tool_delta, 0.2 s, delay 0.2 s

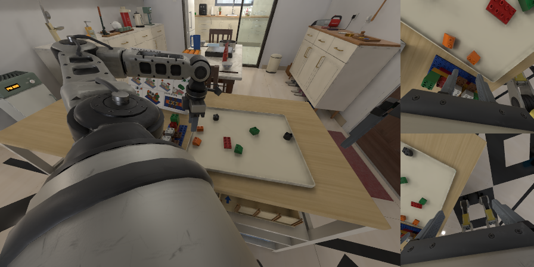R 306 184 113, 0 100 0, 47 0 -88, 110. L -31 343 403, -13 99 -3, 22 0 -98, 42. Base. Head 62 44. Camera 447, 0 70 71, 100 0 0

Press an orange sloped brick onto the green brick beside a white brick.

R500500500 L519519548510493564500 B500500500 E499500
